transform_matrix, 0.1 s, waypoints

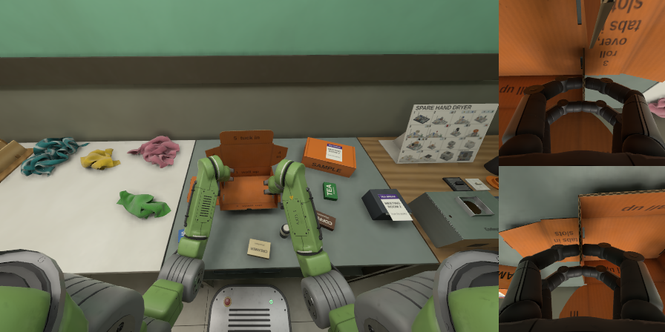R 502 -114 78, 39 1 -92, -2 100 0, 0, tips 18 -8 129, 18 7 129, -18 6 130, -18 -6 130. L 587 123 59, 53 0 -85, 1 100 0, 0, tips 19 9 132, 18 -5 132, -18 -5 127, -18 6 127. Base. Head 0 50. Camera 106 0 697, 65 0 -76, 0 -100 0
right matrix: -0.919 -0.025 0.393 0.502 -0.022 1.000 0.012 -0.114 -0.393 0.003 -0.919 0.078; gripper: 0.000; thumb: 0.018 -0.008 0.129; index: 0.018 0.007 0.129; middle: -0.018 0.006 0.130; ring: -0.018 -0.006 0.130
left matrix: -0.847 0.012 0.531 0.587 0.013 1.000 -0.003 0.123 -0.531 0.004 -0.847 0.059; gripper: 0.000; thumb: 0.019 0.009 0.132; index: 0.018 -0.005 0.132; middle: -0.018 -0.005 0.127; ring: -0.018 0.006 0.127
base: 0.000 0.000 0.000
head: 0.000 0.868

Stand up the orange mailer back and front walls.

right matrix: -0.919 -0.025 0.393 0.523 -0.022 1.000 0.012 -0.110 -0.393 0.002 -0.919 0.068; thumb: 0.018 -0.002 0.126; index: 0.018 -0.003 0.124; middle: -0.018 -0.004 0.123; ring: -0.018 0.004 0.124
left matrix: -0.873 0.015 0.488 0.585 0.014 1.000 -0.006 0.123 -0.488 0.002 -0.873 0.045; gripper: 0.001; thumb: 0.018 -0.004 0.122; index: 0.018 0.014 0.116; middle: -0.018 0.012 0.117; ring: -0.018 -0.013 0.117
head: 0.015 0.860
